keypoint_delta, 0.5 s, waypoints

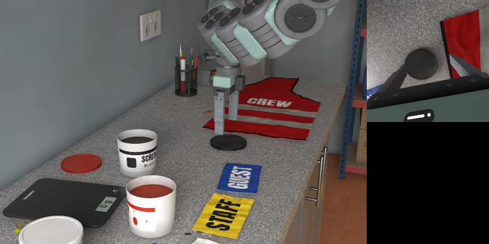R 117 488 1331, -1 100 1, 39 0 92, 110. Base. Camera 539, 0 34 94, 100 0 0

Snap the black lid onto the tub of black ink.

R503504472502500499502501499 B500500500
